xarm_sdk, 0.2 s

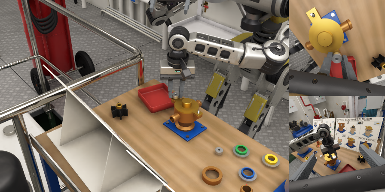R 423 -97 339, 73 61 -29, 64 -77 -1, 110. L 535 73 116, 0 0 -100, 78 -63 0, 24. Base. Camera 1190 721 777, -50 -63 -59, -78 63 -1
right.set_servo_cartesian([423.4, -96.8, 338.9, -178.1, -73.1, 37.9])
right.set_gripper_position(850)
left.set_servo_cartesian([535.4, 73.3, 116.3, 180.0, 0.2, 51.0])
left.set_gripper_position(188)
base.move(0.0, 0.0, 0.0)

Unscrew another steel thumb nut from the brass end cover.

right.set_servo_cartesian([423.2, -96.7, 338.9, -178.1, -73.1, 37.9])
left.set_servo_cartesian([535.3, 73.4, 117.0, 180.0, 0.2, 79.0])
left.set_gripper_position(1)
